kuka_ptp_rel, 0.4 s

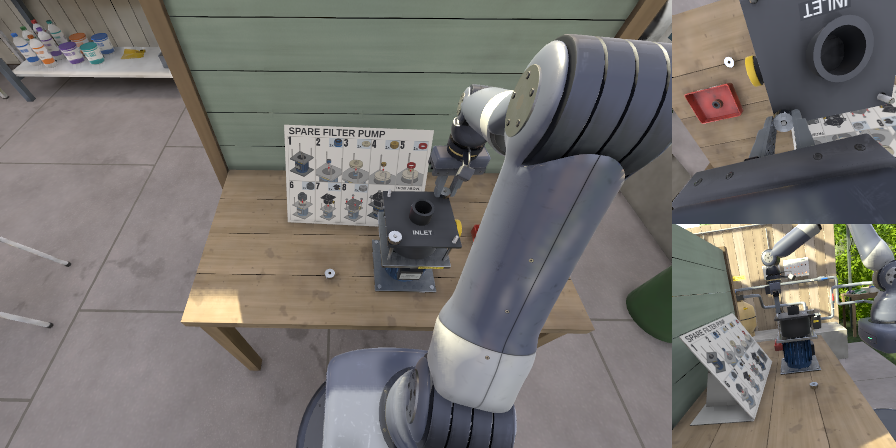R joints 11 34 82 0 63 164, 519 -86 253, -1 1 -100, -9 100 1, 25. Torso joints 503. Base. Camera 14 156 799, 59 2 -81, 4 -100 0

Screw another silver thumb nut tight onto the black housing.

PTP_REL {A1 0.07, A2 0.02, A3 0.00, A4 0.13, A5 -0.03, A6 -29.03}
GRIP(36.0)
